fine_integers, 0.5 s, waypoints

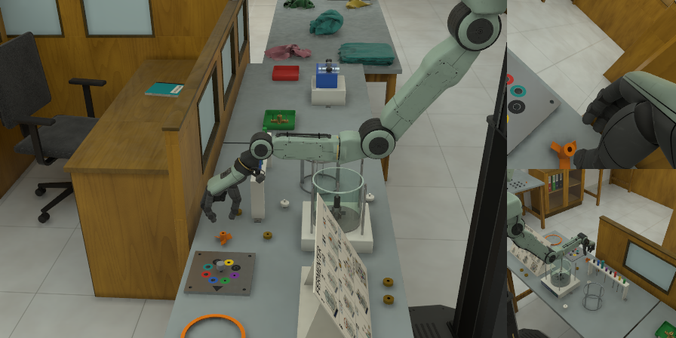R 780 -48 100, 3 0 -100, 100 1 3, 38, tips 20 28 149, 31 85 150, 8 84 150, -14 48 79. Base. Camera 768 1543 1151, -5 -87 -49, -100 7 -3
78018,-4808,10038,21935,22158,348,3788,1961,2761,14897,3104,8469,15030,820,8449,15014,-1360,4850,7934,0,0,0

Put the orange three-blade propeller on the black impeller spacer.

78040,-4938,4760,21934,22155,483,3840,1976,2730,14900,3101,8479,15028,817,8516,15037,-1362,4867,7876,-3,0,-2
